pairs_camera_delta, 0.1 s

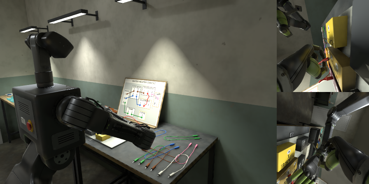R -278 165 1201, 10 23 97, -99 -9 12, 12, tips 17 28 106, 17 66 108, 6 43 74, -10 40 66, -22 39 59. L -153 232 1283, 84 45 30, -30 -7 95, 0, tips 19 -35 106, 24 -55 108, 6 -45 63, -10 -43 56, -22 -42 51. Base. Camera 564, -4 -98 -21

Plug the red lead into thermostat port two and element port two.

R: position x=+0 y=+0 z=+0 thumb thumb_x=+1 thumb_y=-1 thumb_z=+0 index index_x=+0 index_y=+0 index_z=+0 middle middle_x=+0 middle_y=+0 middle_z=+0 ring ring_x=+0 ring_y=+0 ring_z=+0 little little_x=+0 little_y=+0 little_z=+0 | L: position x=+0 y=+4 z=+0 rotation rx=-0.1 ry=+0.0 rz=+0.0 thumb thumb_x=+3 thumb_y=-10 thumb_z=-5 index index_x=-3 index_y=+9 index_z=-6 middle middle_x=+0 middle_y=+0 middle_z=+0 ring ring_x=+0 ring_y=+0 ring_z=+0 little little_x=+0 little_y=+0 little_z=+0 | base forward=+0 left=+0 turn_left=+0.0
